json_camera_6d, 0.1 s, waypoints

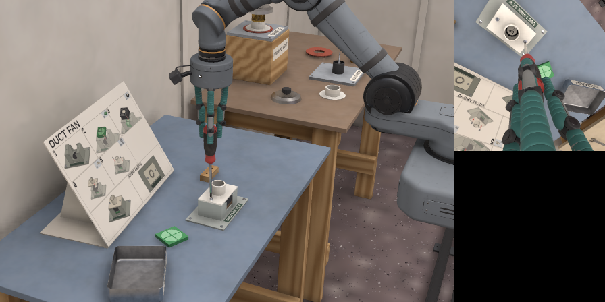R -40 -42 1688, -2 89 46, 86 25 -44, 31. Base. Camera 1792, 2 -89 -45
{"arm": {"position": [-0.040, -0.042, 1.688], "rotation": [0.508, -0.381, 0.773, 0.861, 0.250, -0.442], "gripper": 0.031}, "base": [0.000, 0.000, 0.000]}

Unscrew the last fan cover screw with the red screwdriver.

{"arm": {"position": [-0.040, -0.042, 1.690], "rotation": [0.938, -0.141, 0.316, 0.345, 0.436, -0.831], "gripper": 0.000}, "base": [0.000, 0.001, 0.000]}
